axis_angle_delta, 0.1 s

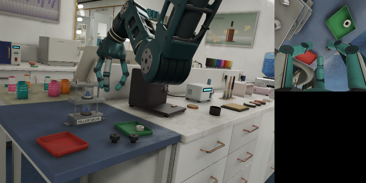R 387 -329 1039, 0 0 -100, -95 30 0, 42, tips 0 -30 152, 25 15 153, -25 15 153. Camera 104 344 1160, 26 -95 -18, -95 -28 11

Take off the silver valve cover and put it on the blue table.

position: 4.9 -2.1 2.8; rotation: -0.14 -0.06 -0.99 3.2; gripper: 4.2; thumb: 0.0 -0.1 0.0; index: 0.0 0.0 0.0; middle: 0.0 0.1 0.0
